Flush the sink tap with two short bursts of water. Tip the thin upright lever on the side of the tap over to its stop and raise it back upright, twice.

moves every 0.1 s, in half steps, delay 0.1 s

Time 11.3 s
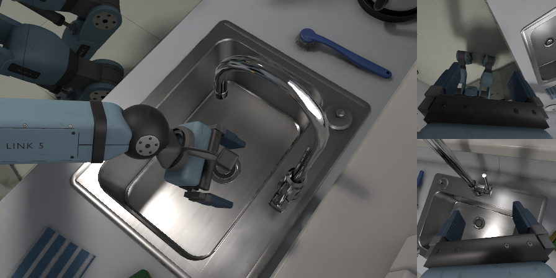C566 R504651299570570489477507403094e381579293 L484613466500600500512500401094e453579561

hold
hold
hold
hold
hold
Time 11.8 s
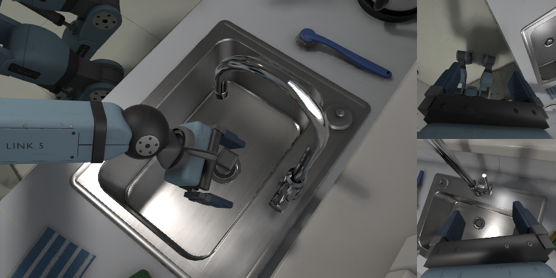C566 R504651299570570489477507403094e381579293 L484613466500600500512500401094e453579561

hold
hold
hold
hold
hold
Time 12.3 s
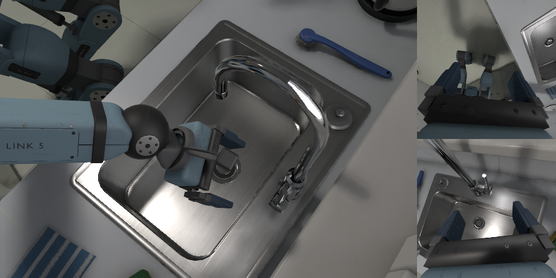C566 R504651299570570489477507403094e381579293 L484613466500600500512500401094e453579561

done
